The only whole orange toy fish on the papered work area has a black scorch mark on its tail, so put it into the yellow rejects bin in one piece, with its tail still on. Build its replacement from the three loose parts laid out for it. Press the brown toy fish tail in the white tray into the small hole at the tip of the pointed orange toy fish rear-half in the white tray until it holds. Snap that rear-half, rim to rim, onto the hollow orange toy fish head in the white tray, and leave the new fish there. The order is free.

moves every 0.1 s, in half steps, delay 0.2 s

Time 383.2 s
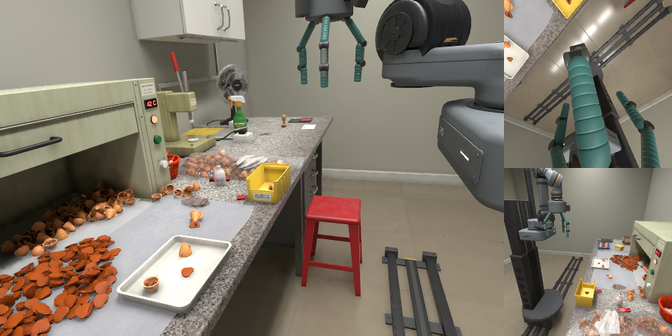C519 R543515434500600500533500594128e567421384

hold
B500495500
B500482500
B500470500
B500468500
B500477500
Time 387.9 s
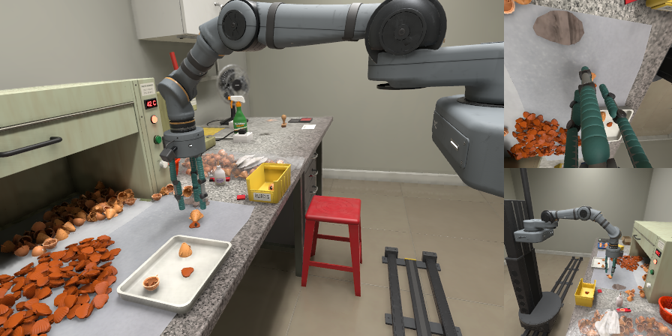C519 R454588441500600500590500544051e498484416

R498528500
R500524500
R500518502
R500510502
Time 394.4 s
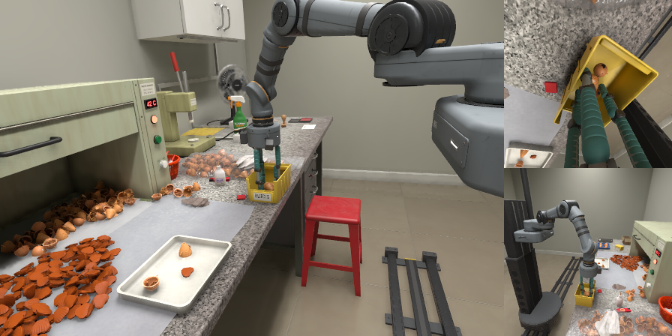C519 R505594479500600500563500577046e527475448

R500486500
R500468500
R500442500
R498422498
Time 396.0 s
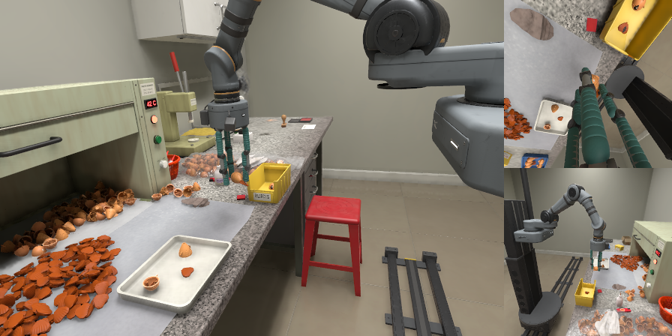C519 R480572439500600500567500574046e510454415

R441514407500508502500
R442516405500508502500
R441516407500508500500
R446520412500508500500
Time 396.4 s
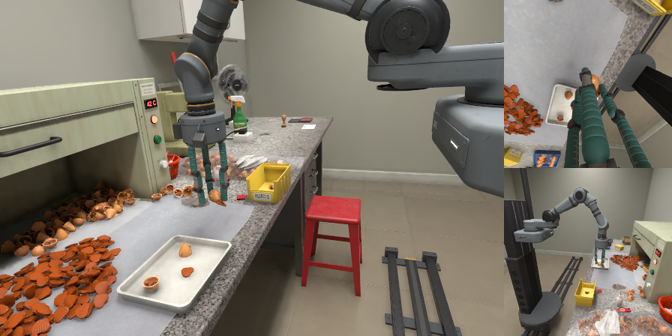C519 R467575418500600500572500570046e501457400

R457534430500506502500
R469544451500504502500
R482542476
R493532493498502502500
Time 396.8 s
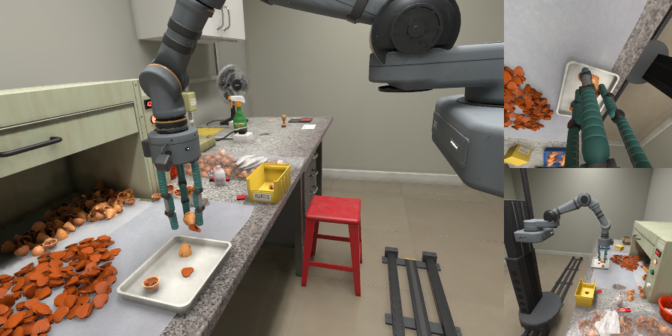C519 R456583400501600501576499565046e493465389

R500518502
hold
hold
hold
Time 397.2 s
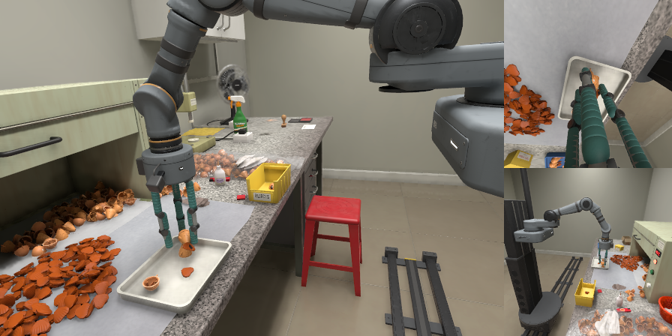C519 R455587399500600500576500565046e492469389

hold
R500498500
R500486498
R500472498
R502454500
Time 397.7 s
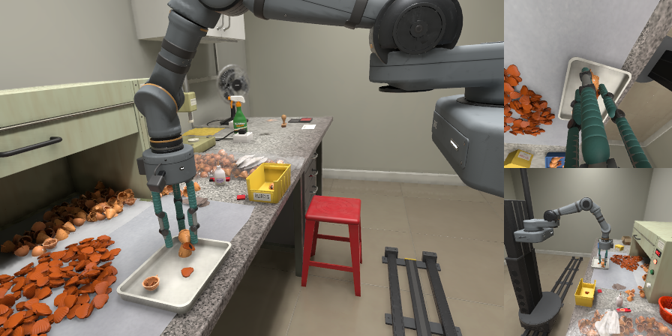C519 R455587399500600500576500565046e492467389

R504440503
R511436515500504500500
R521442529500512498500
R536462552500520498500
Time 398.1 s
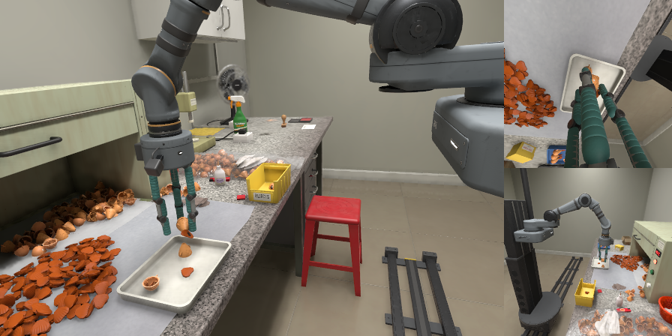C519 R455576400499600500576500564046e497458389

R549482571500526500500
R555496580500530500500
R555498580500530500500
R555500580500530498500
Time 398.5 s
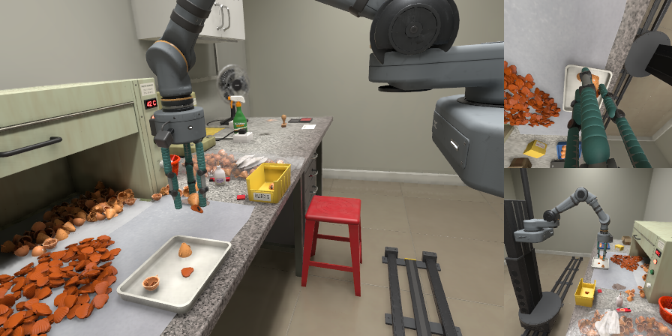C519 R464569412499600500586500551046e503452398

R555500580500530498500
R557500581500530500500
R557500581500530500500
R557500581500530498500
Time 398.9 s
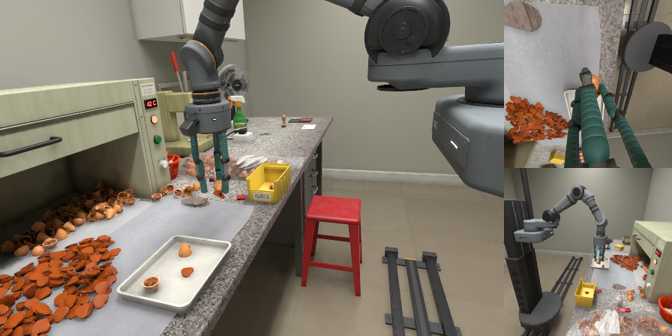C519 R478569432500600500596500527046e511450410

R557500581500530498500
R557500581500530500500
R557500581500532500500
R557500581500530500500
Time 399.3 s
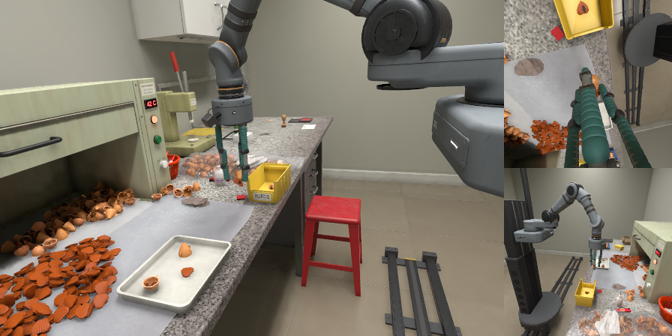C519 R489569447500600500600500507046e519451422

R556500578502530500500
R554500576502530500500
R551504571500528498500
R544512564500524500500
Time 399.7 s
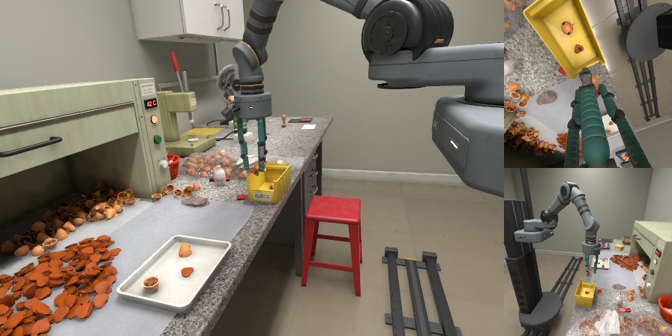C519 R501569465500600500599500483046e527453433

R535520552502518500500
R521526529502510500500
R504526509
R500518502
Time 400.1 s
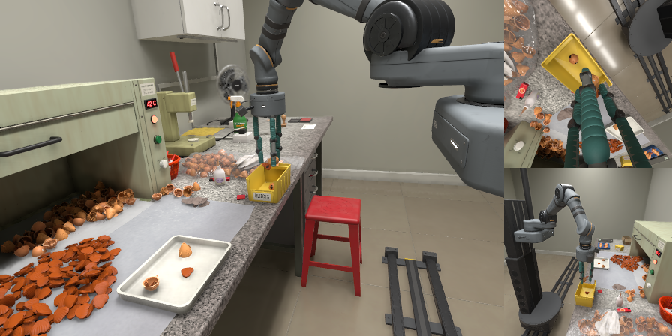C519 R510572478500600500595500468046e532458441

R498506500
hold
hold
hold
